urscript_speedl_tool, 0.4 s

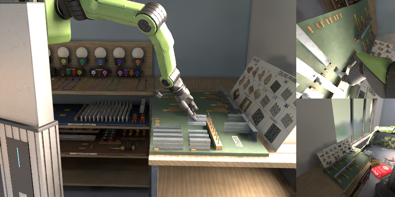R 204 479 1337, 53 75 -40, 20 35 92, 0, tips 14 40 124, 23 51 126, 6 52 125, -10 42 56. Base. Camera 579, 0 28 96, 100 0 0

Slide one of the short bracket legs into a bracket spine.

speedl(in_tool([-0.011, -0.006, -0.028, 0.15, -0.11, 0.02]), a=5)
rq_move(255)
set_thumb([0.000, 0.000, 0.000])
set_index([0.000, 0.000, 0.000])
set_middle([0.000, 0.000, 0.000])
set_ring([0.000, 0.000, 0.000])
set_base([0.000, 0.000, 0.000])
